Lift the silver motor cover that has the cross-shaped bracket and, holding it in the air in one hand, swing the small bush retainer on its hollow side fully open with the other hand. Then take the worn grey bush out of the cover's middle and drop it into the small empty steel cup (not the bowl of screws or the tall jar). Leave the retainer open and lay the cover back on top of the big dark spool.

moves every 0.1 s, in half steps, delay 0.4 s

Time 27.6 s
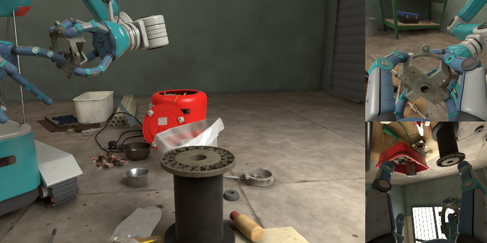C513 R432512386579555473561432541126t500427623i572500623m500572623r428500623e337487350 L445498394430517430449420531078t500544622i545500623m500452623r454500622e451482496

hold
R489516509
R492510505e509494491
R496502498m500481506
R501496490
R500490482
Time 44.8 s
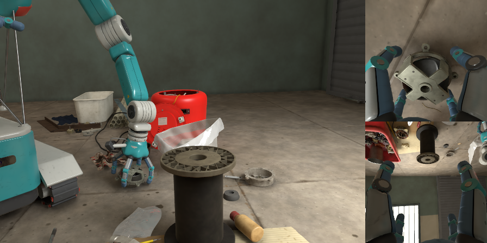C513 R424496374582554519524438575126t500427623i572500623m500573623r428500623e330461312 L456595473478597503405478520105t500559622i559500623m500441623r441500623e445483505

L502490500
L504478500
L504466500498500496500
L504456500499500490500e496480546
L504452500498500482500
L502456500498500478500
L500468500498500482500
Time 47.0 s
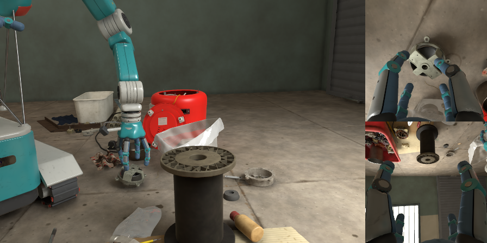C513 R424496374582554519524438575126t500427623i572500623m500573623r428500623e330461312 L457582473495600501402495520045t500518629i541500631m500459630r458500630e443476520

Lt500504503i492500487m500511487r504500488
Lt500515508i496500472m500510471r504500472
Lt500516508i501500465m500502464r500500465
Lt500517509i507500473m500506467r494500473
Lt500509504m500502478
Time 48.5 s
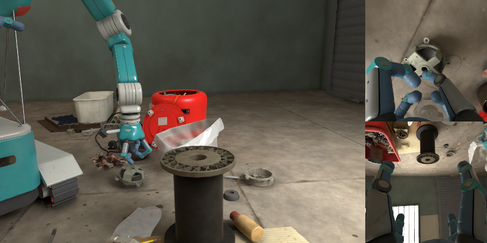C513 R424496374582554519524438575126t500427623i572500623m500573623r428500623e330461312 L457583473496600502402496520005t500499623i520500591m500481591r480500591e443477519

L500506500
L502502498
L504500498
L508500499
L510500497
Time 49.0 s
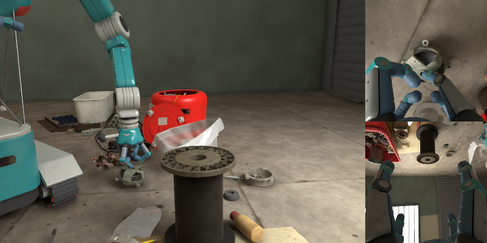C513 R424496374582554519524438575126t500427623i572500623m500573623r428500623e330461312 L456586473497600503402497520005t500499623i520500591m500481591r480500591e441479517

L508500499
L504504500
L502504500
L502504500t500501501
hold
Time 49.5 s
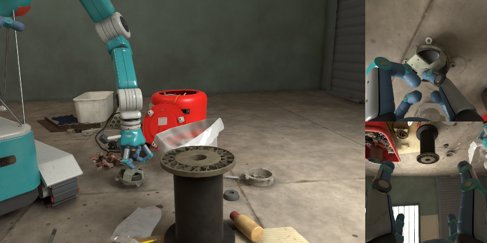C513 R424496374582554519524438575126t500427623i572500623m500573623r428500623e330461312 L458587472497600502402497520005t500499623i520500591m500481591r480500591e442479516

hold
Lt500503502
hold
hold
Lt500503502
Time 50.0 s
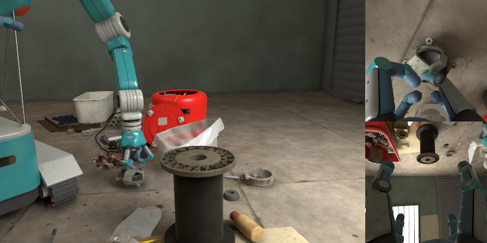C513 R424496374582554519524438575126t500427623i572500623m500573623r428500623e330461312 L458588473497600503402496520004t500498622i520500591m500481591r480500591e442479515

hold
Lt500504502
hold
L500506500
L500512500t500504503
L500516500t500505503
L502522500
L502522500
L504522500t500508505
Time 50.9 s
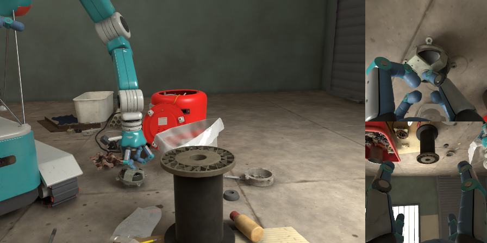C513 R424496374582554519524438575126t500427623i572500623m500573623r428500623e330461312 L458588472497600503402497520005t500499622i520500591m500481591r480500591e442479515

L504518500
L506512501t500510506
L506506499t500511506
L506502501t500512506
L504500500t500511506
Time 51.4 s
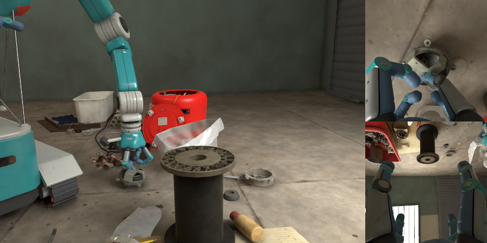C513 R424496374582553519523438575126t500427623i572500623m500573623r428500623e330461312 L458589473497600503402496520001t500495620i520500591m500481591r480500591e442480514

L502498500t500510505
L500498500
L498498502t500506503
L496496502
L496494502t500504502
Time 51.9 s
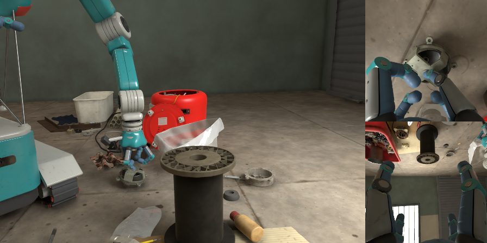C513 R424496374582554519524438575126t500427623i572500623m500573623r428500623e330461312 L459588472497600502402497520007t500502624i520500591m500481591r480500591e443479514

L496494502
L496492502t500502501
L498490502t500500501
L500488500t500499500
L502482500t500494497
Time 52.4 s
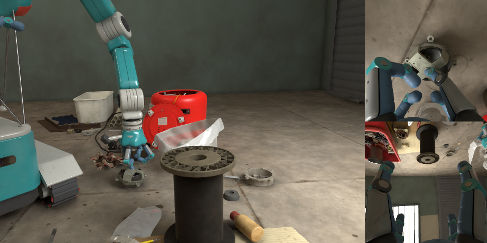C513 R424496374582554519524438575126t500427623i572500623m500573623r428500623e330461312 L459587472497600502402497520012t500506626i520500591m500481591r480500591e443479515

L502472500t500496497e499492516
L502468498t500496497
L504472498t500498498
L502480500t500498499
L500490500
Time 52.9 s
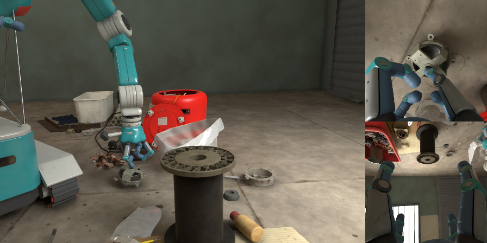C513 R424496374582554519524438575126t500427623i572500623m500573623r428500623e330461312 L458584472497600503402497520009t500503626i520500591m500481591r480500591e443478517

hold
hold
hold
hold
Lt500509504i502500508m500498508r498500508
Lt500532508i515500525m500485525r485500525
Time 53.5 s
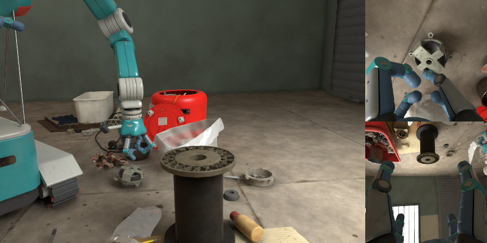C513 R424496374582554519524438575126t500427623i572500623m500573623r428500623e330461312 L459579472497600503402497520006t500500623i520500591m500481591r480500591e444475520

Lt500552505i537500532m500463532r463500532
Lt500556498i545500523m500455523r455500523
Lt500544492i539500509m500461508r461500509
Lt500525493i523500500m500477500r477500500
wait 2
L498506502502500504500t500497500i497500500m500503500r503500500
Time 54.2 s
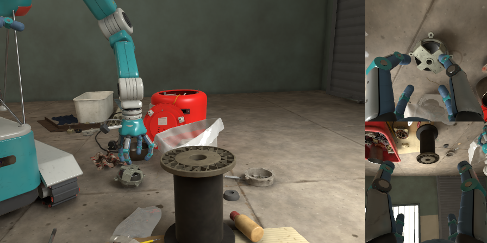C513 R424496374582554519524438575126t500427623i572500623m500573623r428500623e330461312 L459579472497600503402497520084t500547630i550500623m500450624r450500623e444476520

L496516502501500508500t500488500i488500500m500512500r512500500
L492528501503500516500t500488500
L490538501504500522500t500490499i490500499m500510499r510500499
L490540501504498522500t500499500i495500501m500504501r505500501
L490536503504498518500t500485501i474500501m500525501r526500501
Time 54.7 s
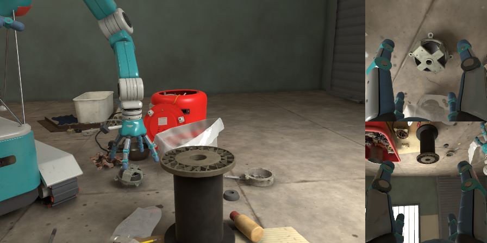C513 R424496374582554519524438575126t500427623i572500623m500573623r428500623e330461312 L459580472496600503402495520126t500571624i572500623m500428624r428500623e444476520

L492530503t500502500i499500500m500501500r501500500
L492524501t500502499
L494516501t500505498m500490498
L498510502500500500500t500501499i505500499r495500499
hold
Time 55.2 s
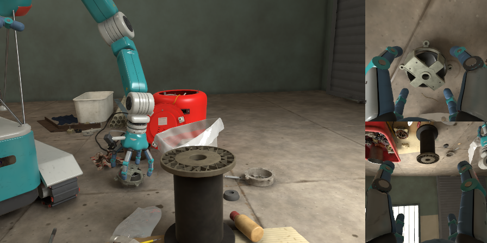C513 R424496374582554519524438575126t500427623i572500623m500573623r428500623e330461312 L456590473479597506404478519099t500557624i555500625m500445625r445500624e446480509

hold
L500498500
Lt500491500i496500500m500505500r504500500
hold
Lt500494500i496500500m500505500r504500500
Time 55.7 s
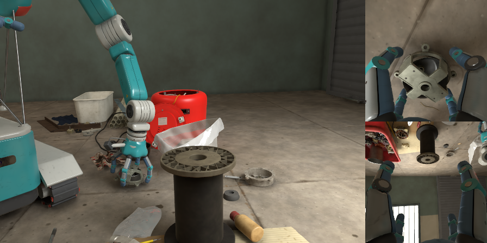C513 R424496374582554519524438575126t500427623i572500623m500573623r428500623e330461312 L455594473477597507405477519102t500558623i557500624m500443623r443500624e445483504

Lt500499500i496500500m500505500r504500500
Lt500501500i496500500m500505500r504500500
Li496500500m500505500r504500500
Lt500498500i496500500m500505500r504500500
Lt500497500i496500500m500501500r504500500
Lt500497500i495500500m500499500r505500500
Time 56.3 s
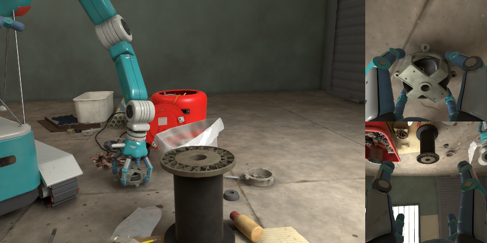C513 R424496374582554519524438575126t500427623i572500623m500573623r428500623e330461312 L455594473478597507405477519089t500550623i553500623m500448623r447500623e445483504

Lt500497500
Lt500494500i489500499m500512499r511500499
Lt500478497i467500492m500535492r533500492
Lt500464489i449500478m500551478r551500478
Lt500461486i446500473m500553474r554500473
Lr553500474
Li447500474
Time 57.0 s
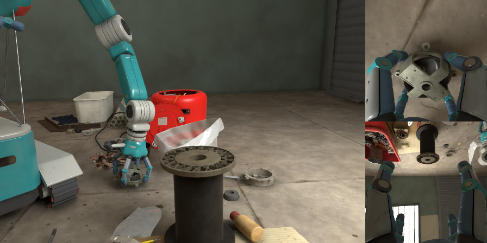C513 R424496374582554519524438575126t500427623i572500623m500573623r428500623e330461312 L455594473478597507405477519083t500548623i548500623m500452623r452500623e445483504

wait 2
L500492500
L500484500
L500474500
L500464500
L502448500e507480539
L504436496e508476543
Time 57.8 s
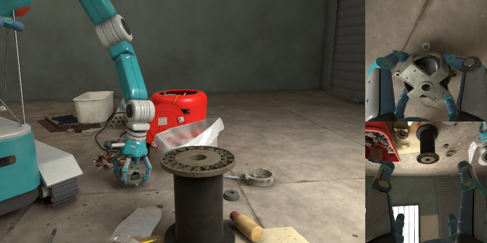C513 R424496374582554519524438575126t500427623i572500623m500573623r428500623e330461312 L455594473478597507405477519078t500546623i546500623m500454623r454500623e445482505

L513430485
L525426470498502498500
L536424455498502496500
L541424445499500494500
L543424442499500494500
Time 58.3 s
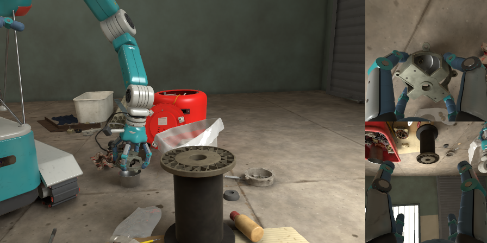C513 R424496374582554519524438575126t500427623i572500623m500573623r428500623e330461312 L456581473478597507405477519078t500546623i546500623m500454623r454500623e447478514

L545424444497500494500
L545424444497500494500e530488481
L545426444498500496500
L545426442498500496500
L545424442499500494500
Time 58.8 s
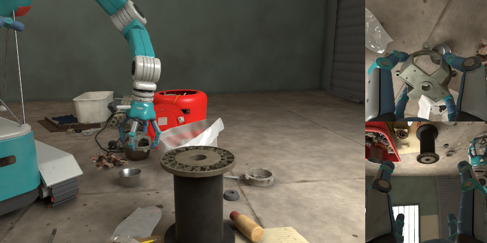C513 R424496374582554519524438575126t500427623i572500623m500573623r428500623e330461312 L466561459482598505404482520078t500546623i546500623m500454623r454500623e456471515

L543424442499500494500
L545426442499500494500
L548438438497500494500e526492452
L552450434497500494500e523496442
L557464427499500494500e524496428
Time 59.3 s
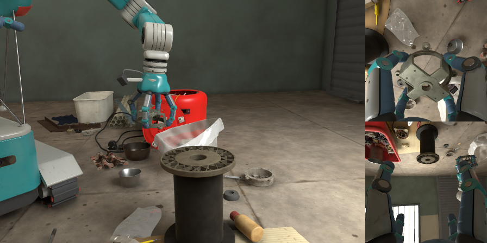C513 R424496374582554519524438575126t500427623i572500623m500573623r428500623e330461312 L479542443488599504403487520078t500546623i546500623m500454623r454500623e465467508

L561474423499500494500e523494418
L561480421499500494500
L561482419497502494500
L559482423497502494500
L554482428499500494500
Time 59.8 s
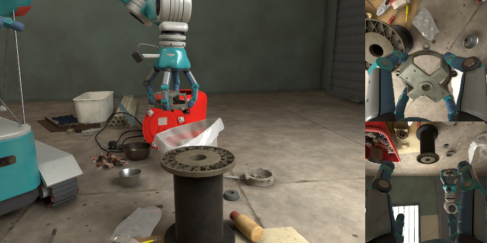C513 R424496374582554519524438575126t500427623i572500623m500573623r428500623e330461312 L494529424493600502402493520078t500546623i546500623m500454623r454500623e473464493

L541486445499500494500
L527490464
L513494485498500498500
Li447501474r553501474
hold
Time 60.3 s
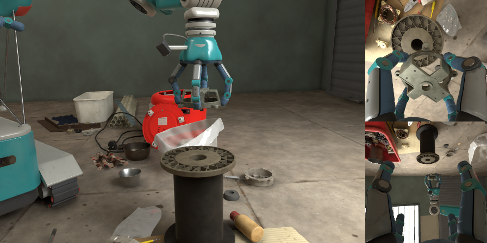C513 R424496374582554519524438575126t500427623i572500623m500573623r428500623e330461312 L510525404498600500402498521078t500546623i546500623m500454623r454500623e478459469

Li447501474r553501474
Li447501474r553501474
Li447501474r553501474
Li447501474r553501474
Li447501474r553501474
L500496502i447501474r553501474
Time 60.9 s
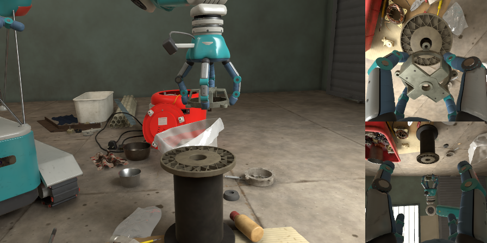C513 R424496374582554519524438575126t500427623i572500623m500573623r428500623e330461312 L513524401500600499402500521078t500546623i546500623m500454623r454500623e478457463

Li447502474r553502474
Li447502474r553502474
Li447502474r553502474
L496500498i447502474r553502474
L493506493i447502474r553502474
L487518485i447502474r553502474
L480528476i447502474r553502474
L475538470i447502474r553502474
L473542469i447502474r553502474
L476542474i447502474r553502474
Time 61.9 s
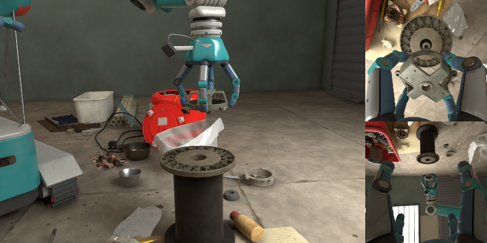C513 R424496374582554519524438575126t500427623i572500623m500573623r428500623e330461312 L512526400500600499402500521078t500546623i546500623m500454623r454500623e478458463

L483540482500500498500i447502474r553502474
L491540491i447502474r553502474
L496538496i447502474r553502474
L498532498i447502474r553502474
L500526498i447502474r553502474
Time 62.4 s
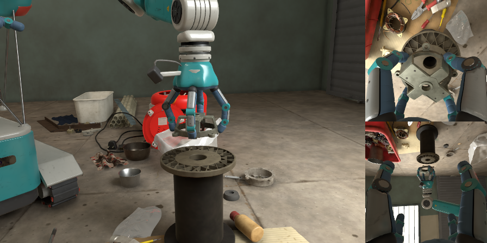C513 R424496374582554519524438575126t500427623i572500623m500573623r428500623e330461312 L506537393500600500402500521078t500546623i546500623m500454623r454500623e473461454

L500522500i447502474r553502474
L498518502i447502474r553502474
L500510500i447502474r553502474
L500504500i447502474r553502474
L498502500i447502474r553502474
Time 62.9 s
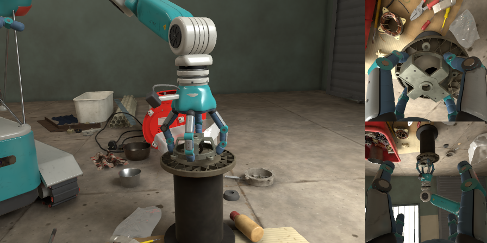C513 R424496374582554519524438575126t500427623i572500623m500573623r428500623e330461312 L505547392500600500402501521078t500546623i546500623m500454623r454500623e468461445

Li447502474r553502474
Li447502474r553502474
Li447502474r553502474
Li447502474r553502474
L498500502i447502474r553502474
